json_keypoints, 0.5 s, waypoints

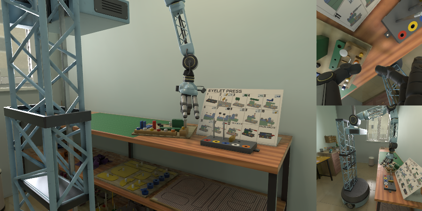R 597 -78 135, -8 7 -99, -68 -73 1, 34, tips 0 -32 159, 30 121 160, 0 25 160, -30 122 160. Base. Camera -396 -732 332, 76 64 -12, 65 -76 -1
{"arm": {"points": [606.7, -85.4, 254.5, 615.5, -57.7, 134.9, 578.5, -97.5, 135.3], "thumb": [0.0, -32.4, 159.0], "index": [30.3, 121.4, 160.0], "middle": [0.0, 25.3, 159.6], "ring": [-30.3, 121.5, 159.9]}, "base": [0.0, 0.0, 0.000]}

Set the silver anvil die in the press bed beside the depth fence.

{"arm": {"points": [602.4, -22.3, 243.5, 600.8, 8.2, 124.7, 574.2, -36.0, 124.9], "thumb": [0.0, -28.3, 158.1], "index": [30.3, 123.9, 157.4], "middle": [0.0, 26.5, 160.0], "ring": [-30.3, 124.1, 157.2]}}
